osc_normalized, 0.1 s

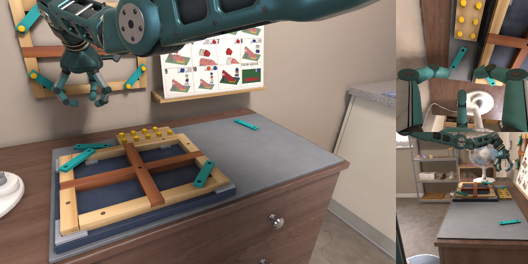R 720 -23 150, 0 0 -100, -69 73 0, 49, tips 0 -33 138, 29 16 138, -28 16 137. Base. Camera 102 296 386, 55 -71 -44, -78 -62 3

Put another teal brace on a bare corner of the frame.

[0.000, 0.000, -0.062, 0.000, 0.000, 0.000, 0.33, 0.000, 0.000, 0.000, 0.000, 0.000, 0.000, 0.000, 0.000, 0.000, 0.000, 0.000, 0.000]
